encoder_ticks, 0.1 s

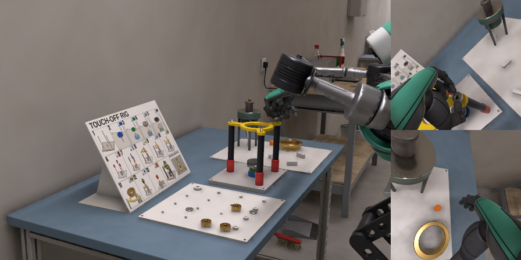R joints 111 66 -102 77 -98 78 -134, 562 -453 123, -27 18 -95, 78 -53 -33, 96, tips 15 -25 116, 21 119 116, 4 120 117, -12 120 114, -28 115 94. L joints 121 17 -97 105 73 -77 82, 476 -75 203, 0 0 -100, -99 17 0, 10, tips 18 -29 107, 18 -63 108, 6 -45 63, -10 -43 56, -22 -42 51. Torso joints 225. Base. Camera -87 1592 587, 46 -86 -24, -88 -47 1
3310,2796,882,2922,935,2930,526,96,15,-25,116,21,119,116,4,120,117,-12,120,114,-28,115,94,3419,2247,944,3242,2884,1170,2977,10,18,-29,107,18,-63,108,6,-45,63,-10,-43,56,-22,-42,51,225,0,0,2048

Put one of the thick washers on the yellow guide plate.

3309,2796,882,2922,935,2930,525,96,15,-25,115,21,119,116,4,119,118,-12,120,114,-29,116,94,3413,2245,939,3243,2875,1174,2982,0,18,-33,105,19,-57,105,6,-45,63,-10,-43,56,-22,-42,51,225,0,0,2048
